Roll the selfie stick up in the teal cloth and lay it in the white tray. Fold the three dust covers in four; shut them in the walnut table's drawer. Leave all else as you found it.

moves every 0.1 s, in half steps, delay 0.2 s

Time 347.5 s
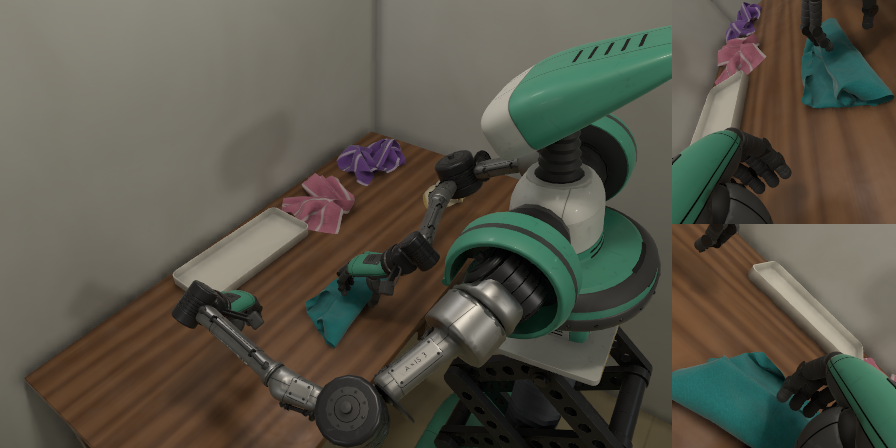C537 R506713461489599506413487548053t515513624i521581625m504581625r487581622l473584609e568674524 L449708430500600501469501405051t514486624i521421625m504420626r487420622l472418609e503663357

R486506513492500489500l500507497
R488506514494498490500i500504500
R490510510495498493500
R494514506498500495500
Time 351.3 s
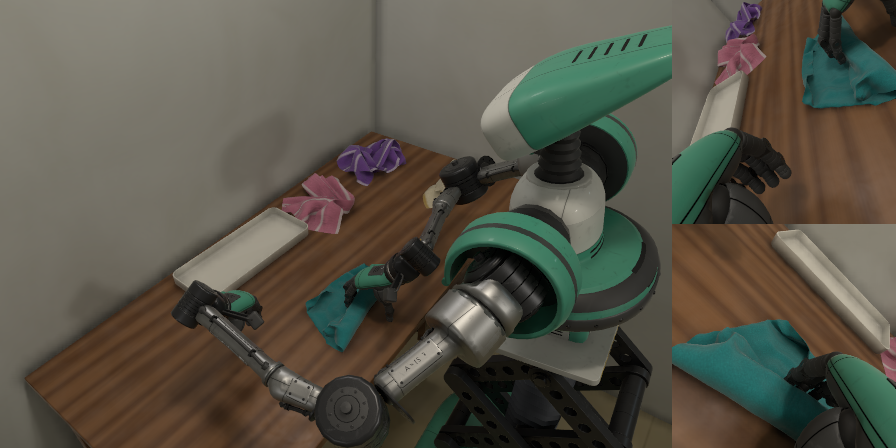C537 R512721459500600500412500547086t514496624i521597625m504597626r487598622l473598606e572679524 L449708430500600501469501405051t514486624i521421625m504420626r487420622l472418609e503663357

R496480516496510495500
R498484515497510494500
R501490510498508495500
R502494505
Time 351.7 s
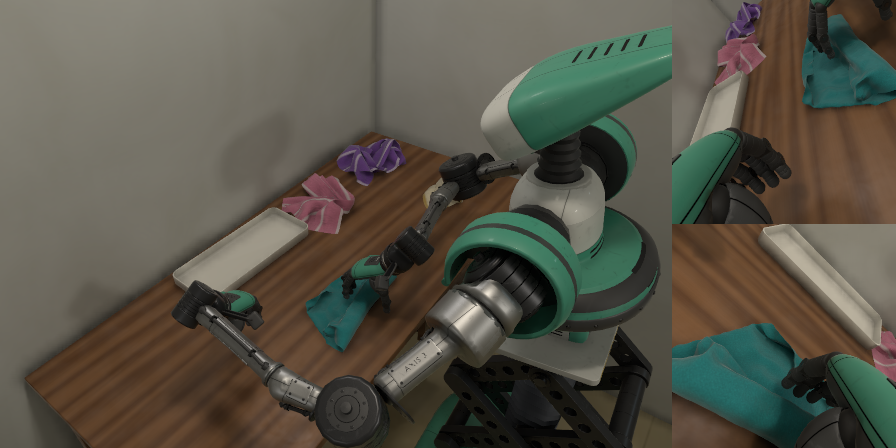C537 R511717462503600498415503552086t514496624i521597625m504597626r487598622l473598606e571677526 L449708430500600501469501405051t514486624i521421625m504420626r487420622l472418609e503663357

hold
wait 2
Rt505503501i500503499m500501500
Rt533522501i501511497m500510500r500503499
Rt555549488i503530486m500530495r499512497l497505498
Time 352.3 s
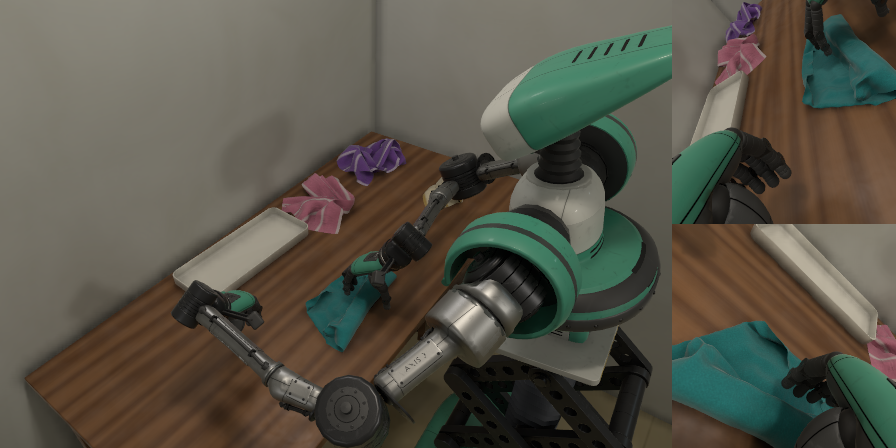C537 R511716464504600497416505554086t514496624i521597625m504597626r487598622l473598606e571677526 L449708430500600501469501405051t514486624i521421625m504420626r487420622l472418609e503663357

Rt552573468i505537478m500541487r497533487l493513492
Rt517581454i504529480m501541479r496539480l490519486
Rt486563461m501526482r496530481l491519484
Ri501508492r498513490l494515486
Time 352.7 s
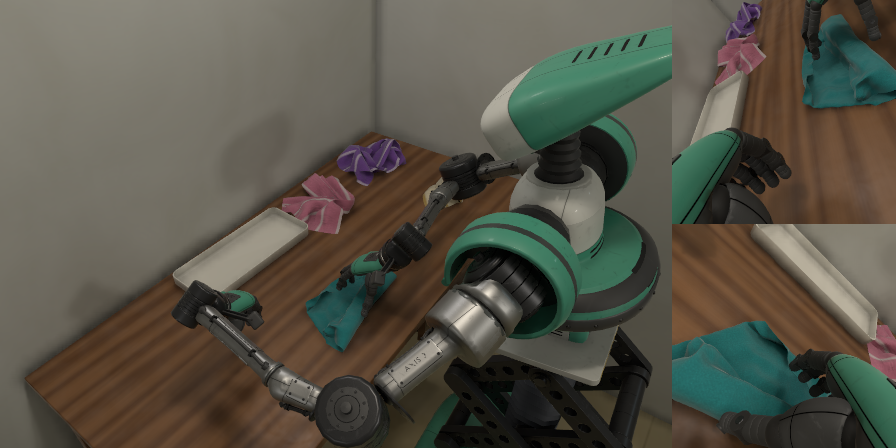C537 R511716464504600497416505554070t570541614i524625613m504626621r486613618l470602604e571677526 L449708430500600501469501405051t514486624i521421625m504420626r487420622l472418609e503663357

Rt489511494m500505495r499506494
Rt494503499l498504495
R500504500500502500500t497502499l499503496
R502512501501504503500
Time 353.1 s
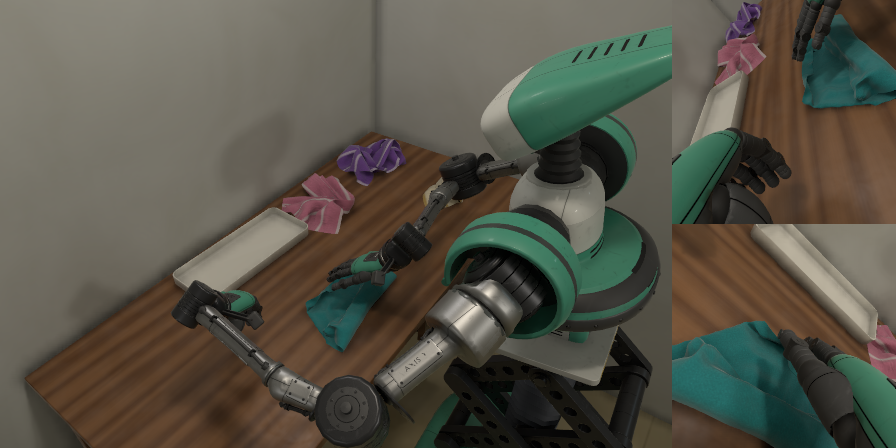C537 R511716464504600497416505554030t559602575i526642598m505652603r482643600l461621588e571677526 L449708430500600501469501405051t514486624i521421625m504420626r487420622l472418609e503663357

R504522500503506504500l500500499
R506532501503510504500t501500500i500500499
R508534502503510504500
R506532501503510504500t499500500
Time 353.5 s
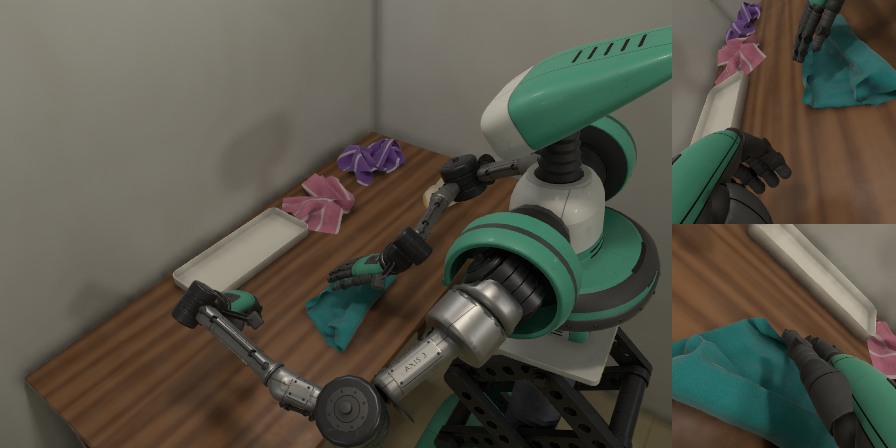C537 R512719464503600498418503557030t556604574i527643597m504653602r482645597l460624584e572678525 L449708430500600501469501405051t514486624i521421625m504420626r487420622l472418609e503663357

R504524500503508504500t497501500
R503514499t496501500
R502506501t499500500
hold
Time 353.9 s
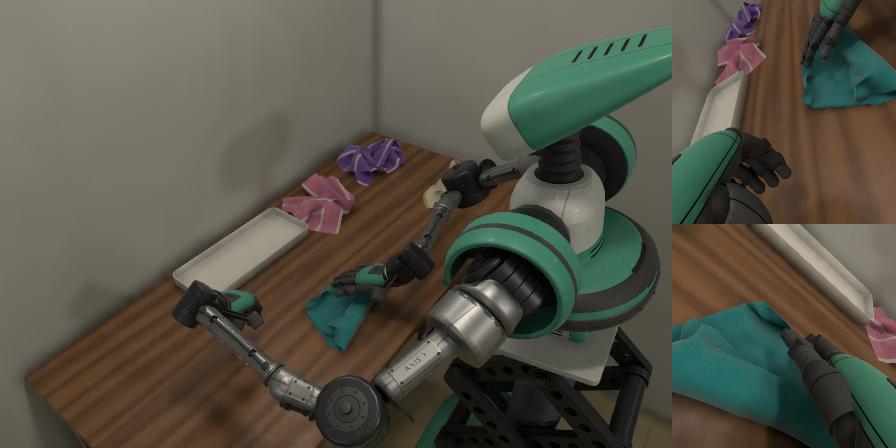C537 R513726464500600500422500563030t556604574i527643597m504653602r482645597l460622585e573681523 L449708430500600501469501405051t514486624i521421625m504420626r487420622l472418609e503663357

hold
hold
R500500500
R500502500
R500506500
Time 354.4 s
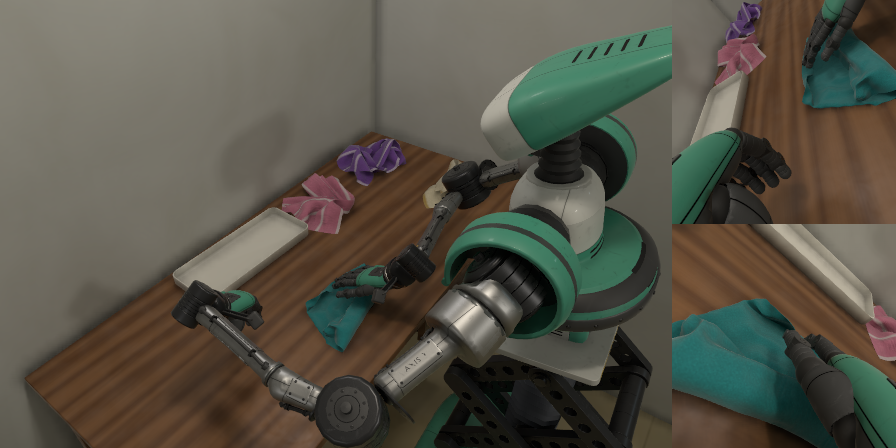C537 R513727464500600500422500563030t555604574i527643597m504653602r482645597l460622585e574682523 L449708430500600501469501405051t514486624i521421625m504420626r487420622l472418609e503663357

R500510500
R500512500
R500510500
R502510501
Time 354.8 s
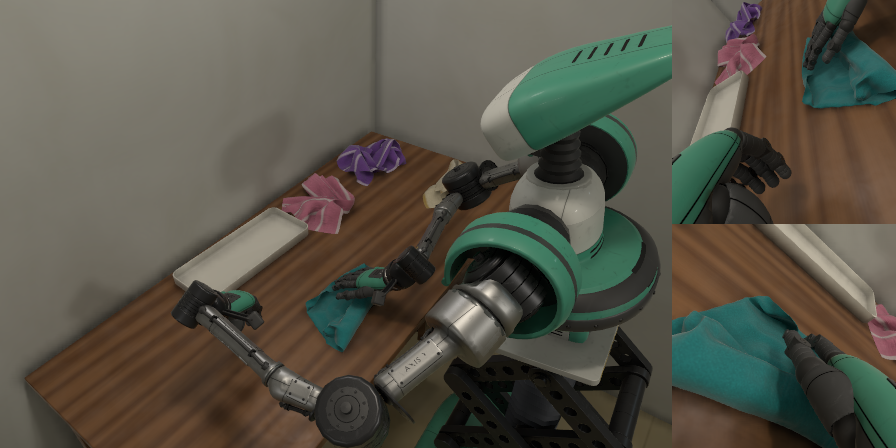C537 R513728464500600500422500563030t555604574i527643597m504653602r482645597l460622585e574682523 L449708430500600501469501405051t514486624i521421625m504420626r487420622l472418609e503663357

R502510501
R500510500e498498499
R501508498e498496499
R500498500m500498502e503502499
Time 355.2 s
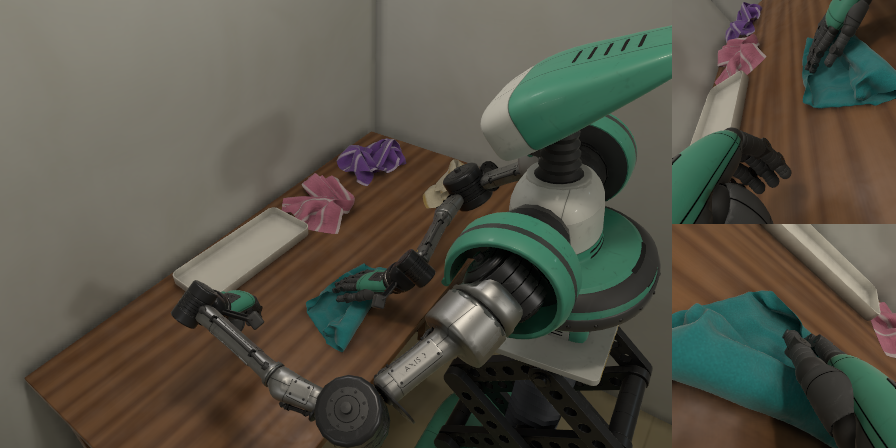C537 R513731464500600500422500563030t555604574i527643597m504655600r482645597l460622585e574683523 L449708430500600501469501405051t514486624i521421625m504420626r487420622l472418609e503663357

hold
Rm500498503
Rm500498502
hold
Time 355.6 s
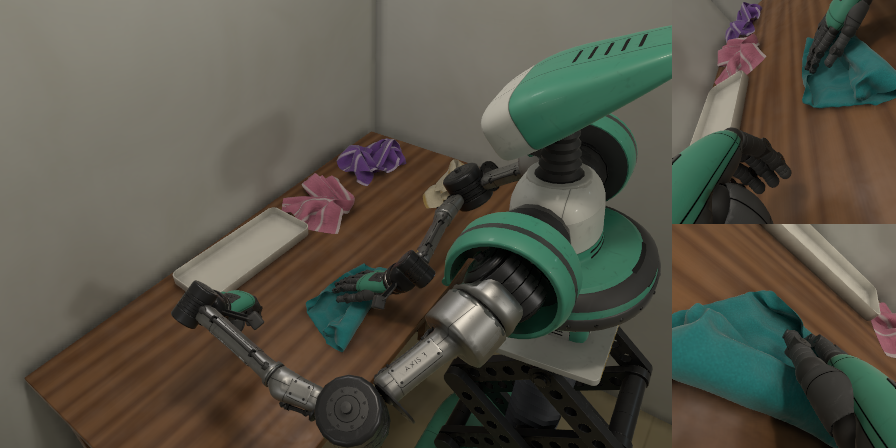C537 R513731464500600500422500563030t555604574i527643597m504654601r482645597l460622585e575683523 L449708430500600500469501405051t514486624i521421625m504420626r487420622l472418609e503663357

Rm500498502
Rm500498502
R500500500
R495500504500502500500
R491500508
R486500513m500498502
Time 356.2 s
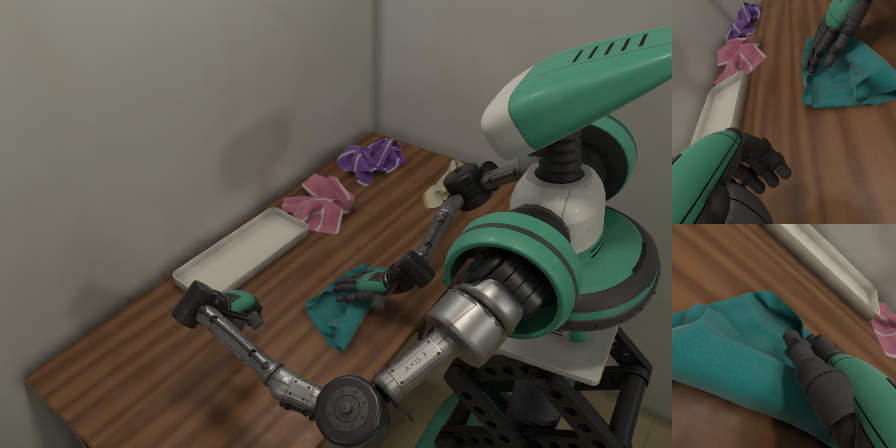C537 R513731464500600500422500563030t555604574i527643597m504653602r482645597l460622585e575683523 L449708430500600501469501405051t514486624i521421625m504420626r487420622l472418609e503663357

R482500515m500499502
R480500516498500499500
R480500516
R481500517
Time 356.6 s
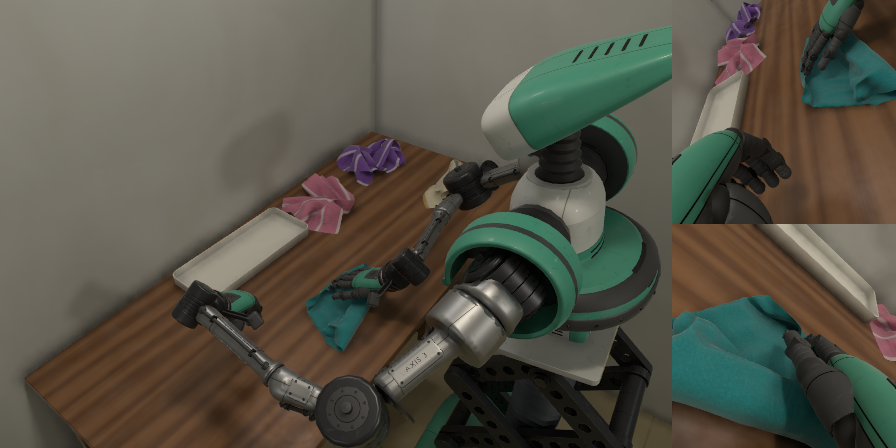C537 R510730467499600501423499563029t555604574i527643597m504653602r482645597l460622585e574682523 L449708430500600501469501405051t514486624i521421625m504420626r487420622l472418609e503663357

R481500517m500499501
R480502516
R480502516
R482500515
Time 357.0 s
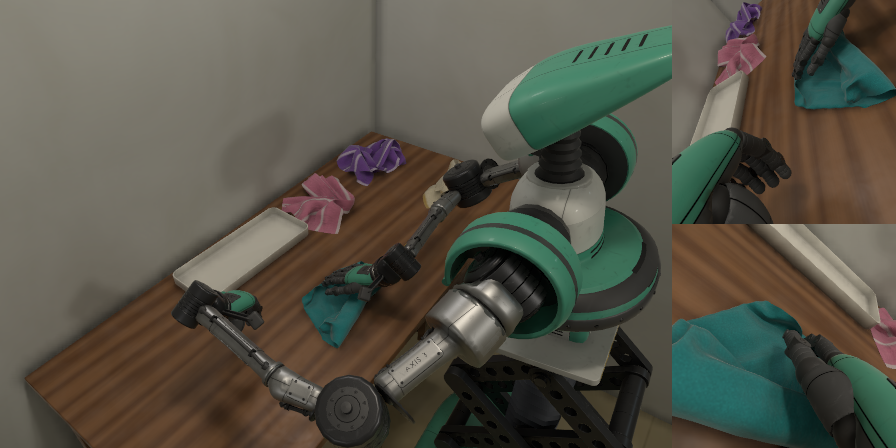C537 R506730470500600500423499563029t555604574i527643597m504653603r482645597l460622585e574681524 L449708430500600501469501405051t514486624i521421625m504420626r487420622l472418609e503663357

R482500515m500499501
R486500513m500499500
R492500507e495492504
R495500504
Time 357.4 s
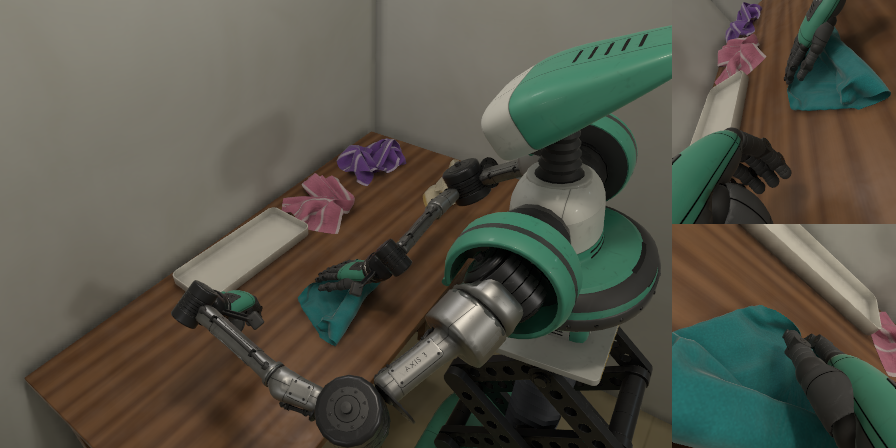C537 R501730473500600500423499563029t555604574i527643597m504653603r482645597l460622585e574680525 L449708430500600501469501405051t514486624i521421625m504420626r487420622l472418609e503663357

hold
R500500500m500501500
hold
hold
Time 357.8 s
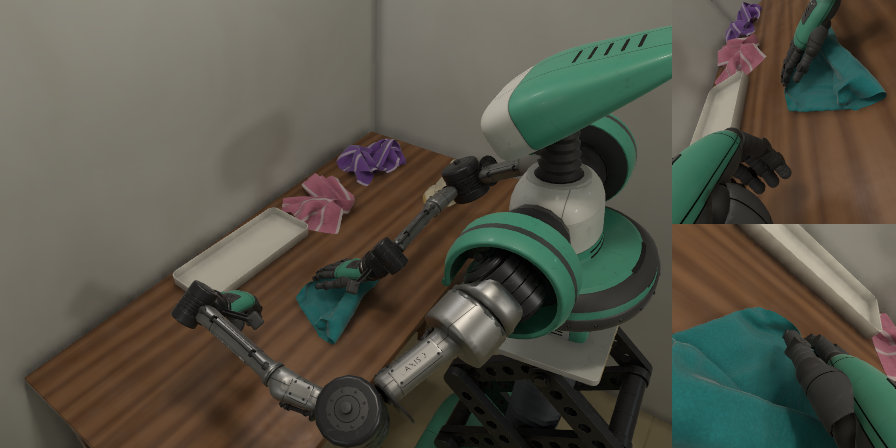C537 R500730475500600500423500563029t555604574i527643597m504652602r482645597l460622585e573679526 L449708430500600501469501405051t514486624i521421625m504420626r487420622l472418609e503663357

hold
R501488498
R504476497
R508468493501498503500
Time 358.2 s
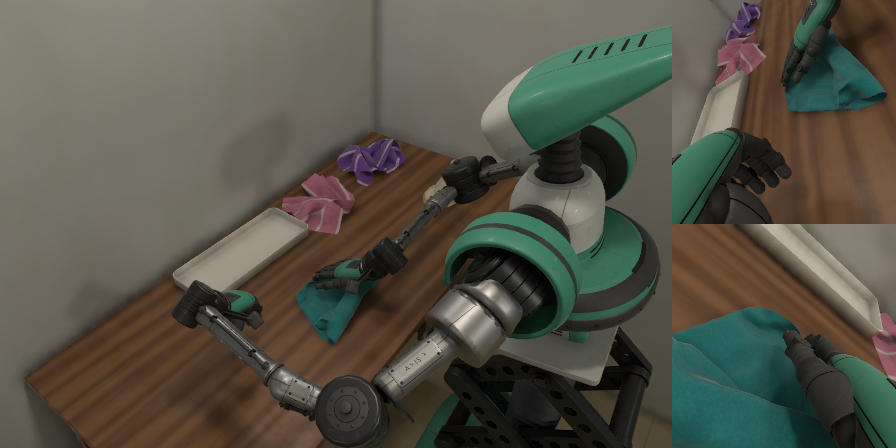C537 R500730474500600500423500563030t555604574i527643597m504654602r482645597l460622585e573679526 L449708430500600501469501405051t514486624i521421625m504420626r487420622l472418609e503663357

R515468486504496505500
R528474475508492509500
R539484463509488512500
R545492457510488515500e498502495
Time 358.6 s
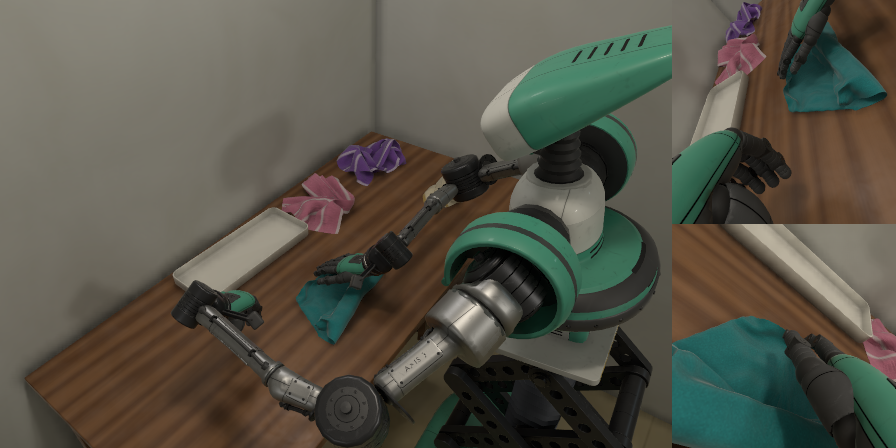C537 R502725473498600501422498562030t555604574i527643597m504653602r482645597l460622585e573678526 L449708430500600501469501405051t514486624i521421625m504420626r487420622l472418609e503663357

R546498455511488518500e494502490
R546506455513488519500
R544514458511490518500
R537518466510492515500
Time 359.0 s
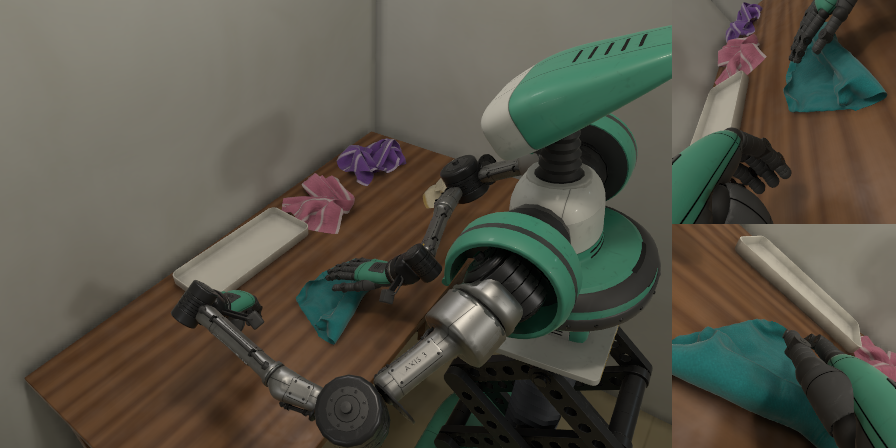C537 R511722464486599509418484555030t555604574i527643596m504653602r482645597l460622585e573679525 L449708430500600501469501405051t514486624i521421625m504420626r487420622l472418609e503663357

R531520474509494512500
R519514483505496507500
R508508493503498504500
hold
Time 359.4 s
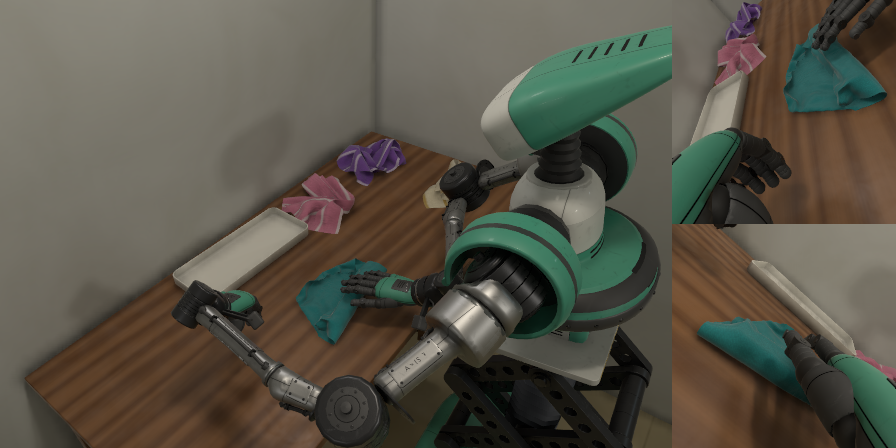C537 R518726457473595515417469547030t555604574i527643596m504653602r482645597l460622585e572682521 L449708430500600501469501405051t514486624i521421625m504420626r487420622l472418609e503663357

hold
hold
R500504500
R500508500
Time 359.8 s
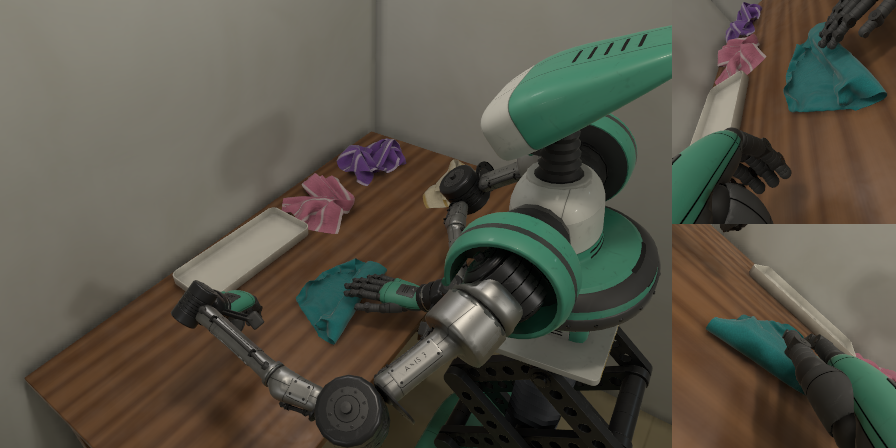C537 R519727456472595516418467546030t555604574i527643596m504653602r482645597l460622585e572683520 L449708430500600501469501405051t514486624i521421625m504420626r487420622l472418609e503663357

R502512501
R502512501e498498499
R500508500
R500504500
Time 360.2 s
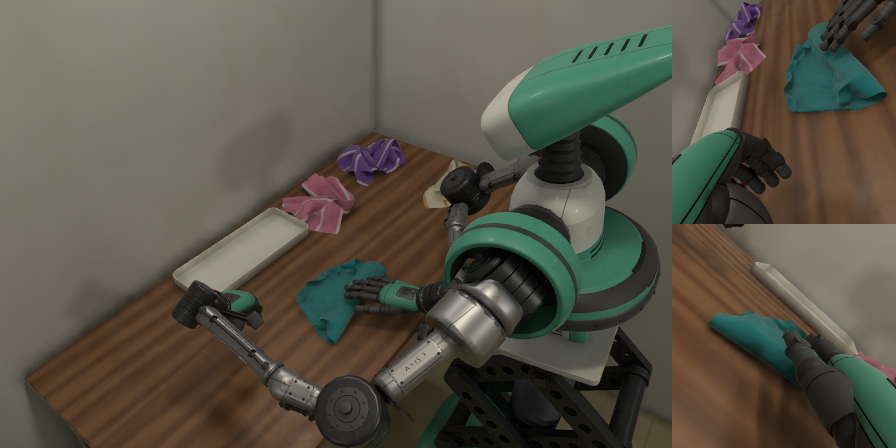C537 R519729456472595516418468546030t555604574i527643596m504653602r482645597l460622585e573683520 L449708430500600501469501405051t514486624i521421625m504420626r487420622l472418609e503663357

hold
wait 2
R501500498
R501504498
R500508500
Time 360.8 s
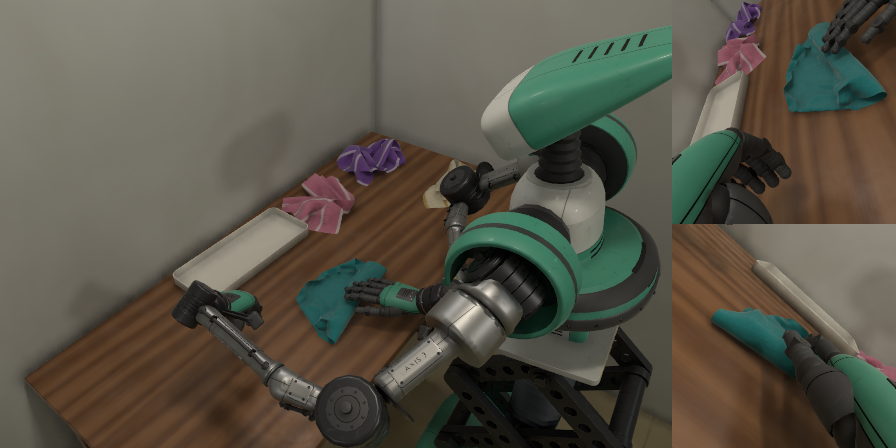C537 R519730456472595516418468546030t555604574i527643596m504653602r482645597l460622585e572683520 L449708430500600501469501405051t514486624i521421625m504420626r487420622l472418609e503663357

R500510500
R500510500
R500510500
R500510500
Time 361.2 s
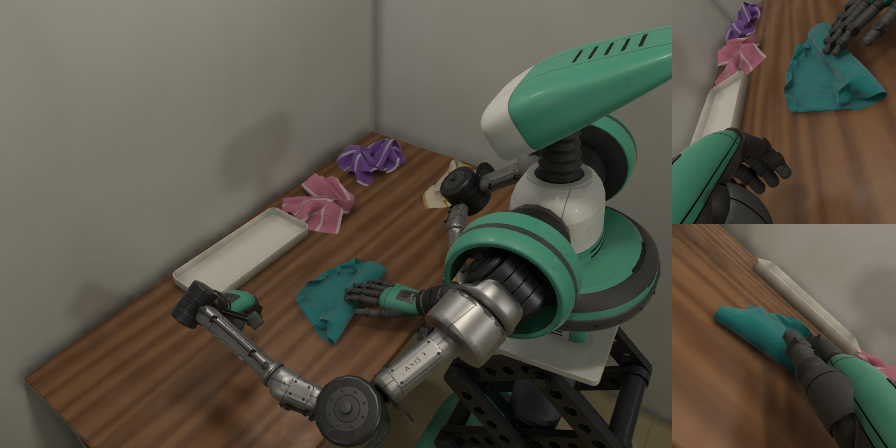C537 R519731456472595516418468546030t555604574i527643596m504653602r482645597l460622585e573683519 L449708430500600501469501405051t514486624i521421625m504420626r487420622l472418609e503663357

R502512501
R500498500500500500500i500500501m500498502
Rm500497503r500499501
Rm500497503r500499501
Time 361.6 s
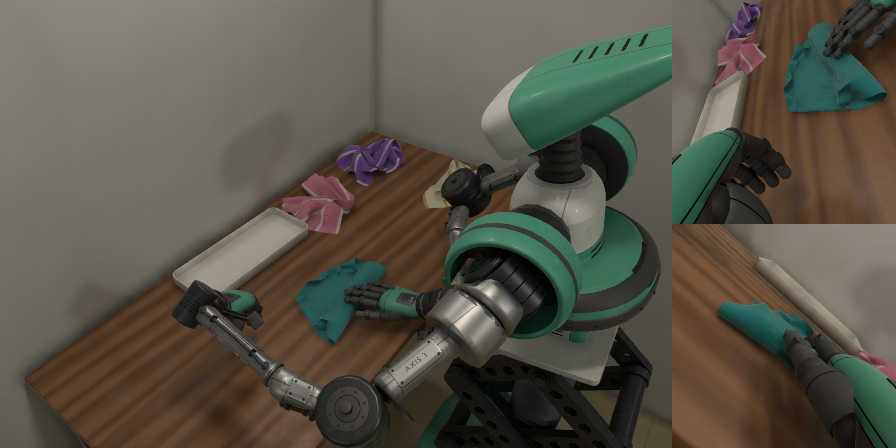C537 R519733456471594516418467546031t555604574i527644595m504656599r482646596l460622585e573684519 L449708430500600501469501405051t514486624i521421625m504420626r487420622l472418609e503663357

hold
R502500501
hold
hold
R500502500
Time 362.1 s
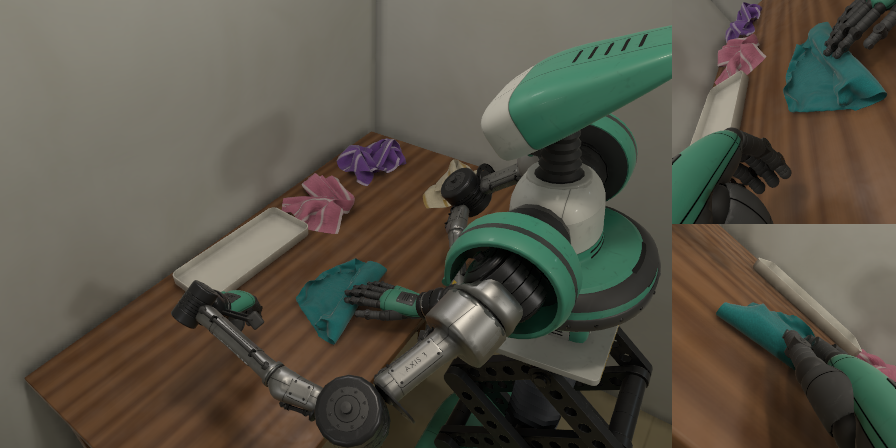C537 R519733456471594516418467546030t555604574i527644597m505654601r482645598l460622585e573684519 L449708430500600501469501405051t514486624i521421625m504420626r487420622l472418609e503663357

Rm500498503
hold
R500502500
R495502504
R489502508m499497504
R486504508
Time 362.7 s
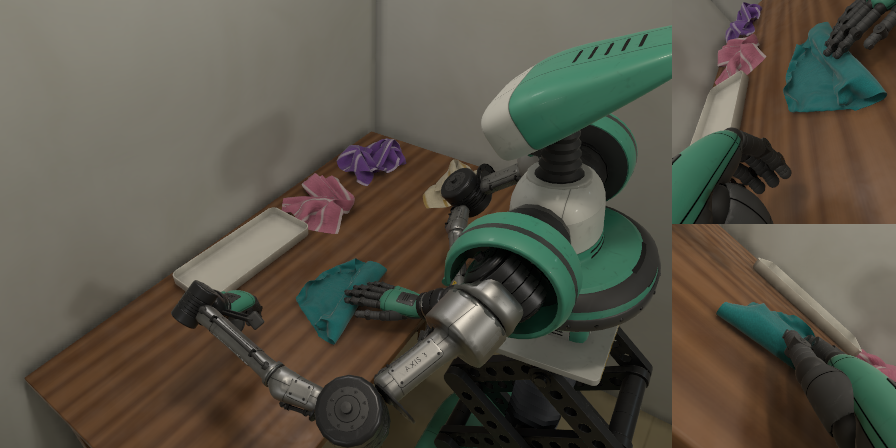C537 R519733456471594516418467546031t555604574i527644597m505655601r482645597l460622585e573684519 L449708430500600501469501405051t514486624i521421625m504420626r487420622l472418609e503663357

R485504510m499496504
R485504510i500499501m500498502
R485504510m500498502
R484504512m500496504
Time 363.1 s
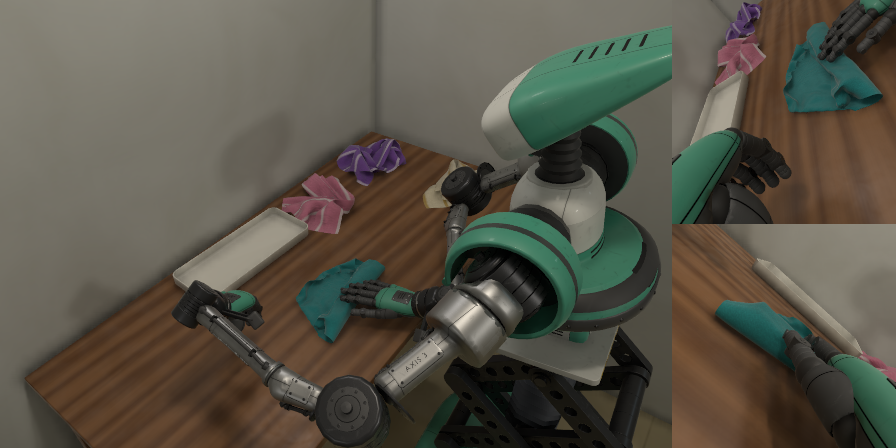C537 R516733458470594517418466546031t555604574i526644596m504654601r482645597l460622585e573684520 L449708430500600501469501405051t514486624i521421625m504420626r487420622l472418609e503663357

R482504511i501498502
R485504510
R485506510i500498502r500498502
R485506510
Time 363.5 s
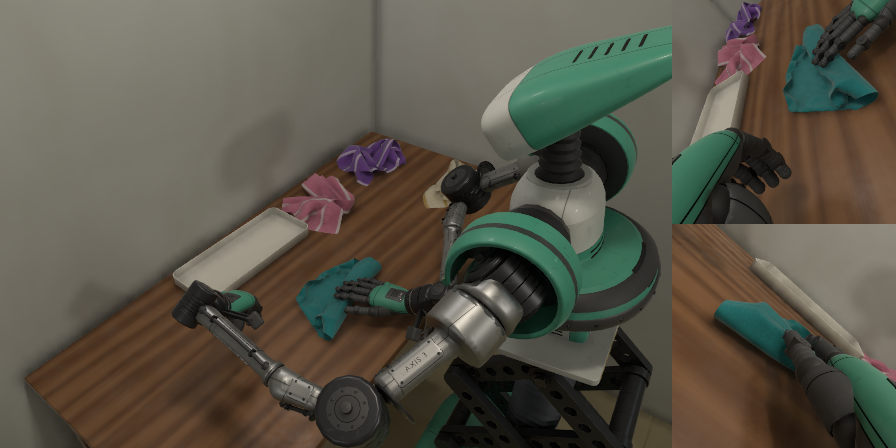C537 R513733460470594517418466546029t555604574i527644596m504652603r482646597l460623584e573683521 L449708430500600501469501405051t514486624i521421625m504420626r487420622l472418609e503663357

R485504510497500496500m500499501l500499502
R484506512
R484506512l500498503
R485504510m500501499l501497504
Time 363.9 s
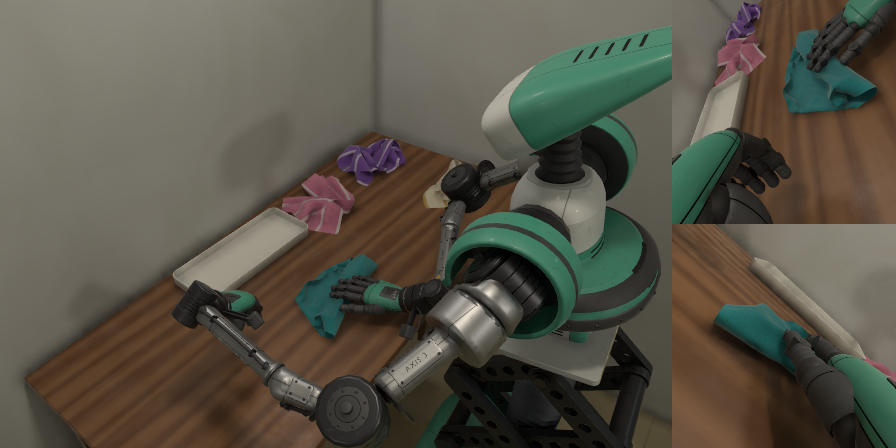C537 R510733461471594517418466546028t555604574i527643597m504651604r482645597l460624583e573682521 L449708430500600501469501405051t514486624i521421625m504420626r487420622l472418609e503663357

R485504510r501498503
R488506509m500502498l501497504
Rl501497503
Ri499500501r500497504
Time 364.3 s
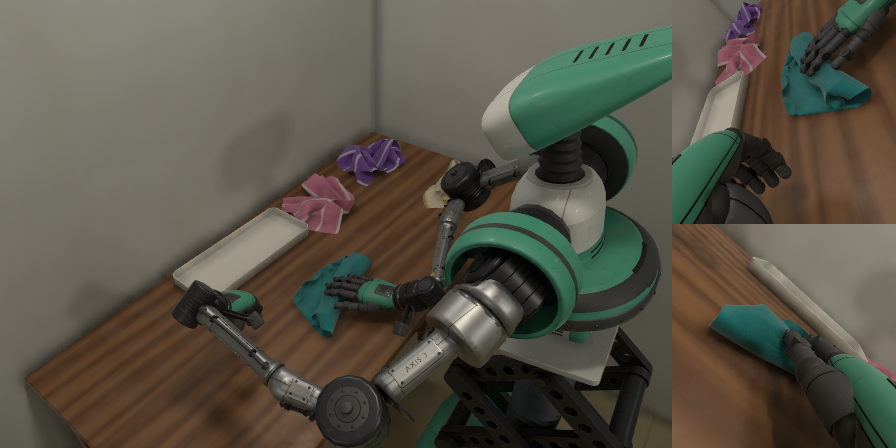C537 R507733463471594517418466546029t555604574i527643597m504652603r483646596l460623585e573682522 L449708430500600501469501405051t514486624i521421625m504420626r487420622l472418609e503663357

Rr500496504
hold
Rl500500501
Rt502500500i500498501
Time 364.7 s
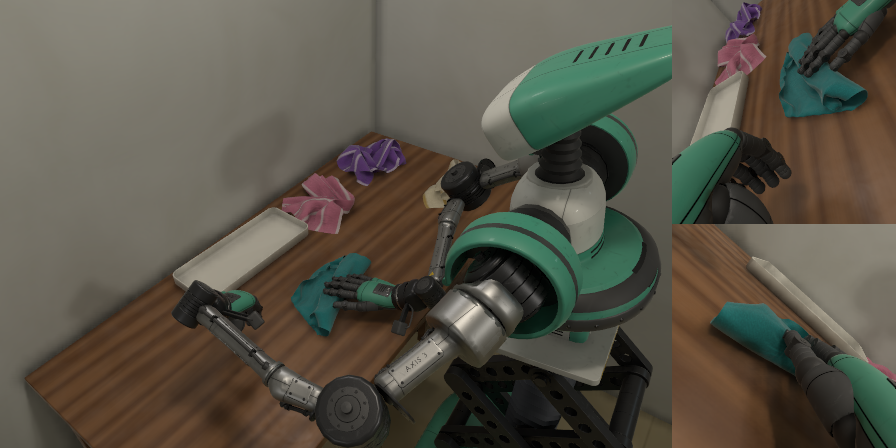C537 R507733464470594517418466546030t555604574i527644596m504653602r483646596l460621587e573682522 L449708430500600501469501405051t514486624i521421625m504420626r487420622l472418609e503663357

R500504500r499496505l501500500
Rt499500500r499495505l500500499
Rt499500500r499495506l500501498
Rt499500501l500502497
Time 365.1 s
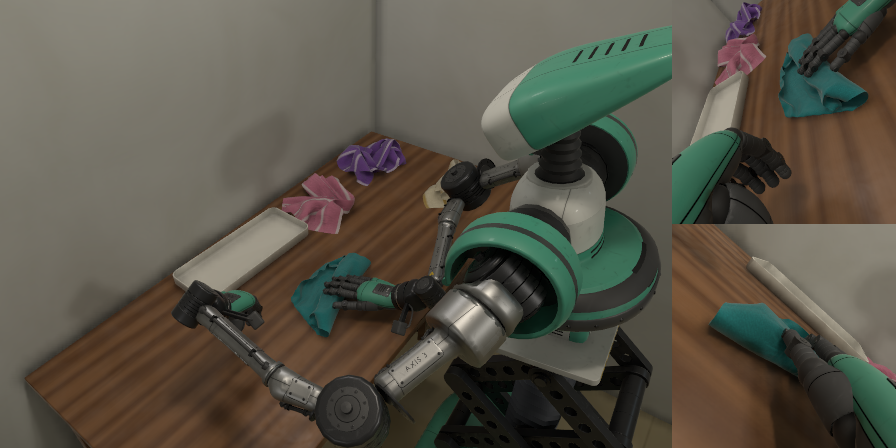C537 R507733464470594517418466546030t557604574i526644596m504653602r483646596l460621588e573682522 L449708430500600501469501405051t514486624i521421625m504420626r487420622l472418609e503663357

Rt499500501l500503496
Rr500495506l500503495
Rl500503494
Ri500499502r500495505l500503494
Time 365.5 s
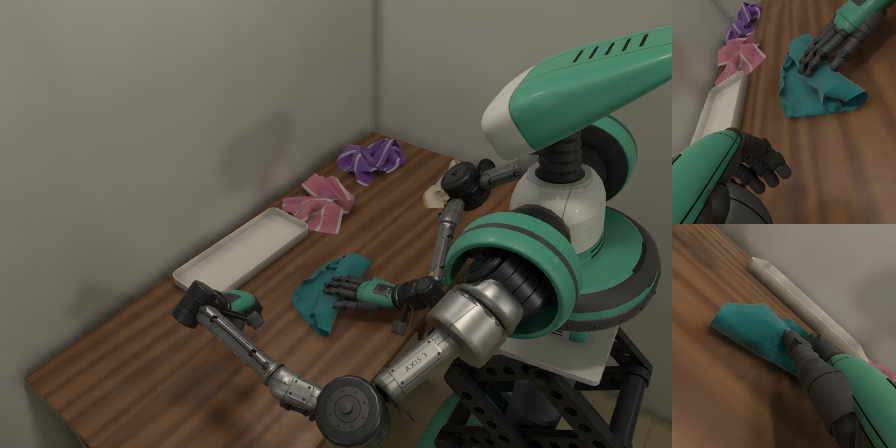C537 R507733464470594517418466546030t556604575i526643596m504653602r482646596l460621588e573682522 L449708430500600501469501405051t514486624i521421625m504420626r487420622l472418609e503663357

Rt500500499r500494506l500502495
Ri501499502l500501498
Rr500494506l500501500
hold
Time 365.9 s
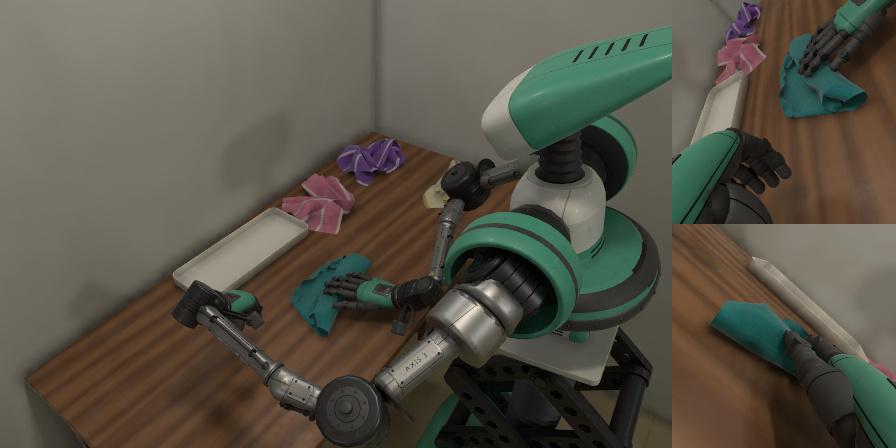C537 R507733464470594517418466546030t555604575i527644596m504653602r482646596l460624582e573682522 L449708430500600501469501405051t514486624i521421625m504420626r487420622l472418609e503663357

Ri500498502l500500502
Rr501494507l500498503
hold
hold
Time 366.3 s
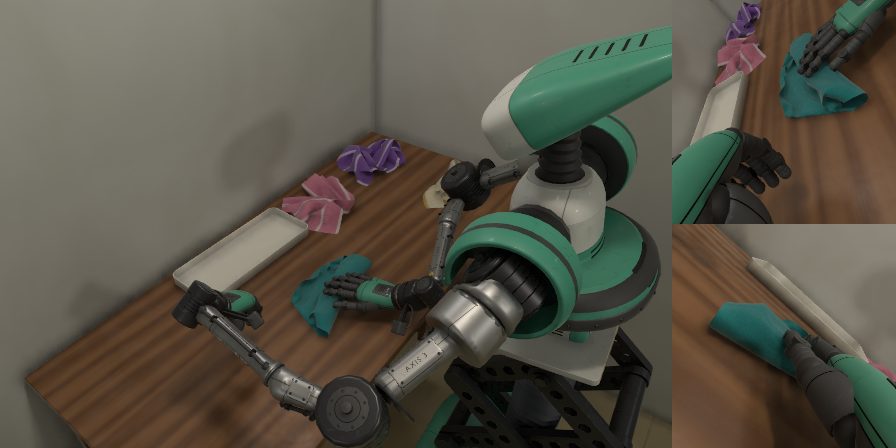C537 R507733464470594517418466546030t555604574i527643597m504653602r482645597l460625583e573682522 L449708430500600501469501405051t514486624i521421625m504420626r487420622l472418609e503663357

hold
R499504502
R494504503
R487504507
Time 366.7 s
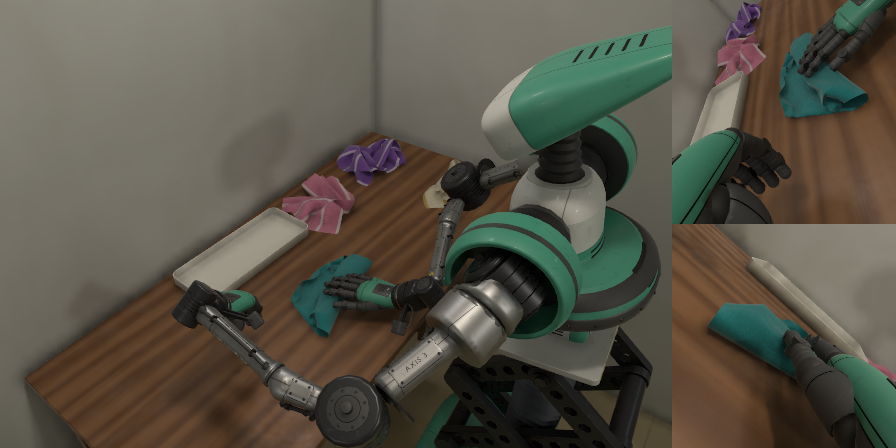C537 R507733464470594517418466546030t555604574i527643597m504653602r482645597l460623585e573682522 L449708430500600501469501405051t514486624i521421625m504420626r487420622l472418609e503663357

R485504510i499500500
R485504510i500501499
R486504508
R486502508i500501499
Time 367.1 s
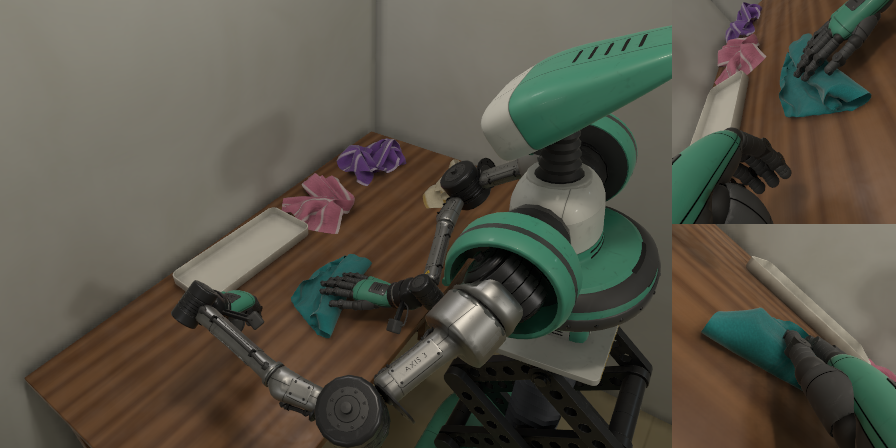C537 R504734465471594517418467546029t555604574i527642598m504653602r483642601l460623585e573681523 L449708430500600501469501405051t514486624i521421625m504420626r487420622l472418609e503663357

R485504510r500499501
R485504510r500500499
R488502509r500501498
R486502508t500500501r499503497
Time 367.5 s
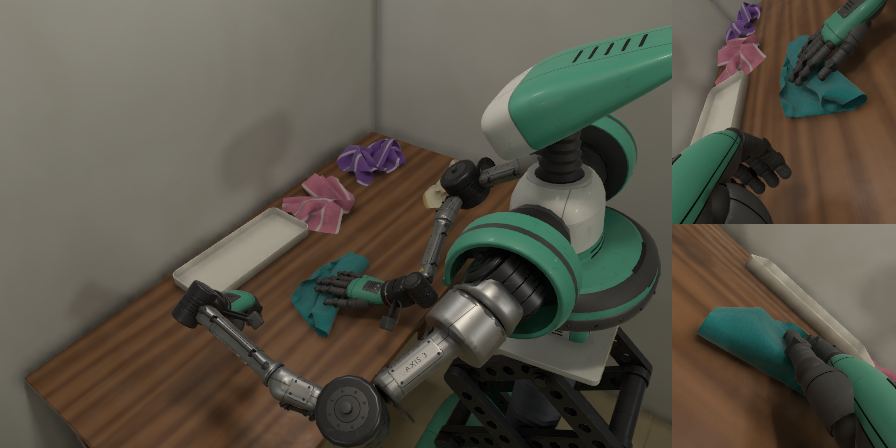C537 R501734467471594516418467546030t555604574i527643597m504653602r483641602l460623585e573681523 L449708430500600501469501405051t514486624i521421625m504420626r487420622l472418609e503663357

R485504510r499503497
R485504510t500500501r500503497
R486504508t500500501
R488504509r500501499l500499501
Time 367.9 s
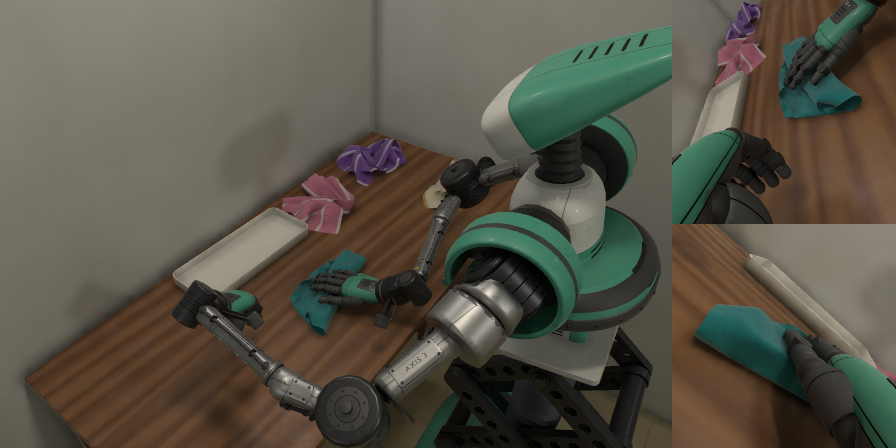C537 R498734469471594516418467546029t556604574i527644597m504653602r482644599l460623584e573680523 L449708430500600501469501405051t514486624i521421625m504420626r487420622l472418609e503663357

hold
Rt501499502
Rl500501500
Rt499499502
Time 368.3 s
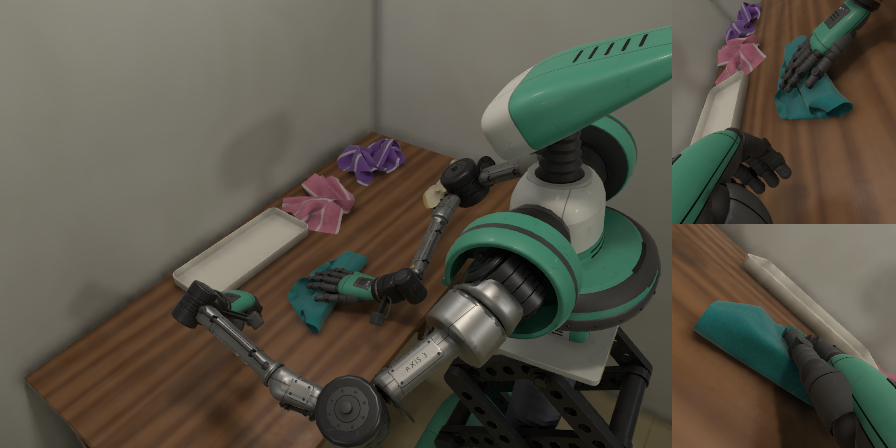C537 R496734470471594516418467546029t556604573i527644597m504653602r482645597l460622586e573680524 L449708430500600501469501405051t514486624i521421625m504420626r487420622l472418609e503663357

R500502500
R500494500t499499502
R500484500
R504474497t499500501
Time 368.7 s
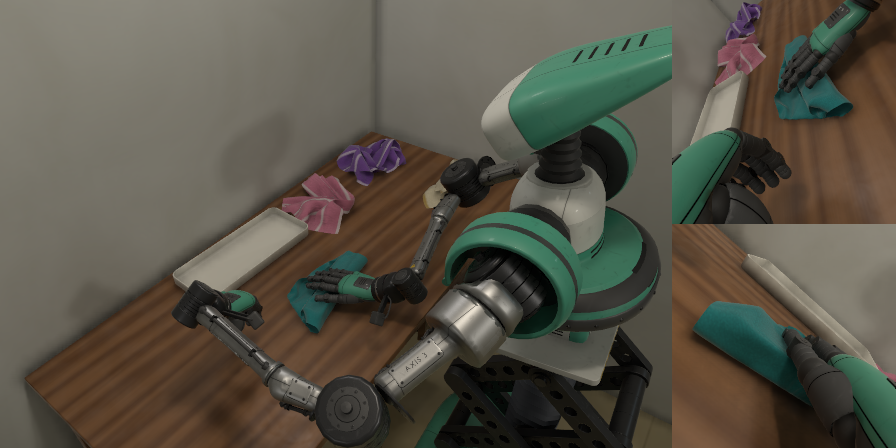C537 R496734470471594516418467546030t556604574i527644597m504653602r482645597l460623585e573680524 L449708430500600501469501405051t514486624i521421625m504420626r487420622l472418609e503663357

R513470493t500501499
R523474488500502500500
R528482483e497498498
R528490483501502498500t501500500
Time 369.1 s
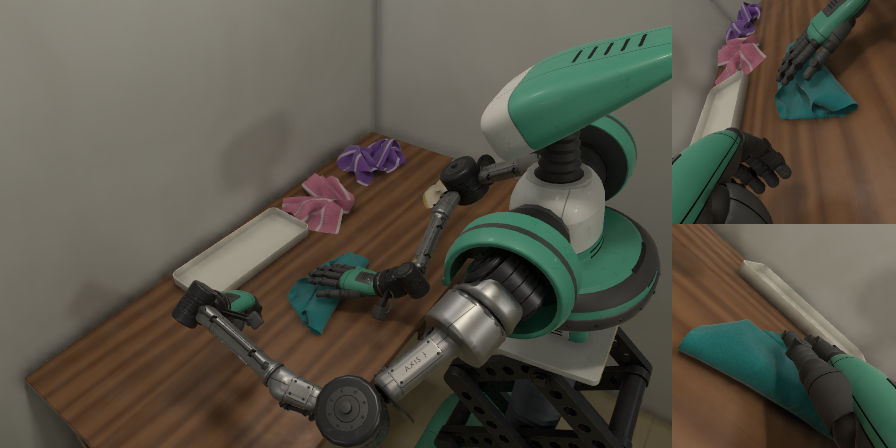C537 R498729469472595516418467547030t556604575i527644597m504653602r482645597l460623585e573679525 L449708430500600501469501405051t514486624i521421625m504420626r487420622l472418609e503663357

R523494488
R514498492
R506500497t499500500
Rt498501500
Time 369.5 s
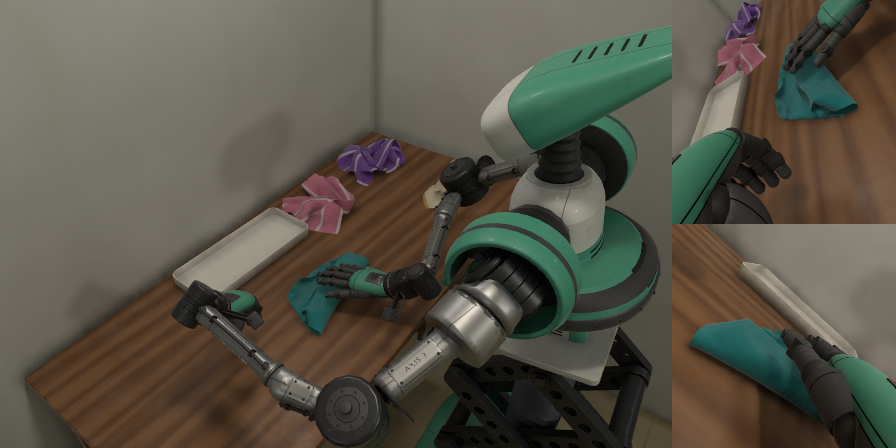C537 R503727466472595517418468548030t557603574i527644597m504653602r482645597l460623585e572679524 L449708430500600501469501405051t514486624i521421625m504420626r487420622l472418609e503663357

hold
Rt500501500
Rt500500499
R500498500498500499500t501500500
R494492503497500496500t499500500
R487486507497498494500
